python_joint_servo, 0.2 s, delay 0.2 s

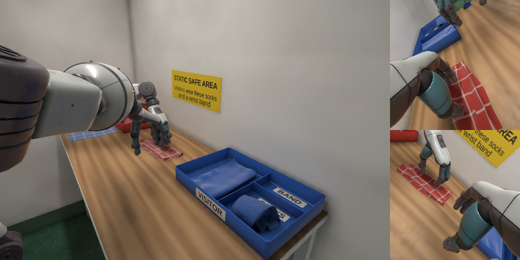R joints 62 59 -79 118 36 -58 55, 588 -193 129, -1 0 -100, 97 26 -1, 79, tips 22 8 153, 30 107 154, 5 107 155. L joints 51 16 -44 68 69 -74 -56, 726 -2 51, -1 1 -100, -10 99 1, 59, tips 22 -19 153, 30 -98 155, 6 -98 154. Torso joints 570. Base. Camera 294 -886 477, 56 75 -36, 80 -59 1
right.servo_j([1.084, 1.025, -1.385, 2.062, 0.634, -1.006, 0.967])
right.gripper.move(0.079)
right.move_thumb(0.022, 0.008, 0.153)
right.move_index(0.030, 0.107, 0.154)
right.move_middle(0.005, 0.107, 0.155)
left.servo_j([0.887, 0.282, -0.767, 1.179, 1.212, -1.285, -0.985])
left.gripper.move(0.059)
left.move_thumb(0.022, -0.019, 0.153)
left.move_index(0.030, -0.098, 0.155)
left.move_middle(0.006, -0.098, 0.154)
torso.move(0.570)
base.move(0.000, 0.000, 0.000)

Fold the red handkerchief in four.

right.move_middle(0.005, 0.108, 0.155)
left.servo_j([0.869, 0.270, -0.774, 1.154, 1.193, -1.250, -0.995])
